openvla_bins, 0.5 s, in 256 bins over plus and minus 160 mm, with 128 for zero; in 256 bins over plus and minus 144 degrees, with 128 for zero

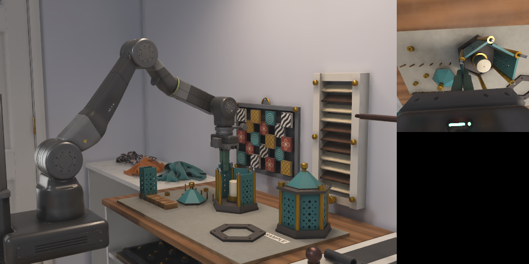R 97 131 1811, 1 99 12, 58 9 -81, 4. Base. Camera 1325, -1 -99 -12

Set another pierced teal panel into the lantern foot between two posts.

128 138 129 128 128 128 1 128 128 128
